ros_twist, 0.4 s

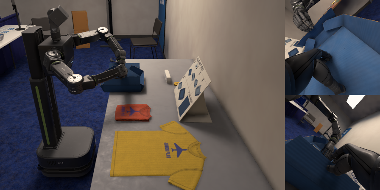R 506 -131 110, 0 45 -89, -1 89 45, 11, tips 13 29 104, 18 53 106, 3 53 105, -11 52 102, -23 48 92. L 494 55 13, 1 -3 -100, -18 98 -3, 81, tips 13 9 102, 18 -89 104, 3 -90 105, -10 -90 102, -23 -88 86. Base. Camera 628 -1746 808, 2 89 -46, 100 -2 1

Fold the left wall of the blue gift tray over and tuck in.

right_twist: {linear: {x: -0.001, y: 0.009, z: -0.010}, angular: {x: -0.21, y: -0.01, z: 0.01}}
right_gripper: {position: 0.010}
right_thumb: {thumb_x: 0.000, thumb_y: 0.000, thumb_z: 0.000}
right_index: {index_x: 0.000, index_y: 0.000, index_z: 0.000}
right_middle: {middle_x: 0.000, middle_y: 0.000, middle_z: 0.000}
right_ring: {ring_x: 0.000, ring_y: 0.000, ring_z: 0.000}
right_little: {little_x: 0.000, little_y: 0.000, little_z: 0.000}
left_twist: {linear: {x: 0.000, y: 0.000, z: 0.000}, angular: {x: 0.00, y: 0.00, z: 0.00}}
left_gripper: {position: 0.070}
left_thumb: {thumb_x: 0.000, thumb_y: 0.000, thumb_z: 0.000}
left_index: {index_x: 0.000, index_y: 0.000, index_z: 0.000}
left_middle: {middle_x: 0.000, middle_y: 0.000, middle_z: 0.000}
left_ring: {ring_x: 0.000, ring_y: 0.000, ring_z: 0.000}
left_little: {little_x: 0.000, little_y: 0.000, little_z: 0.000}
cmd_vel: {linear: {x: 0.000, y: 0.000}, angular: {z: 0.000}}
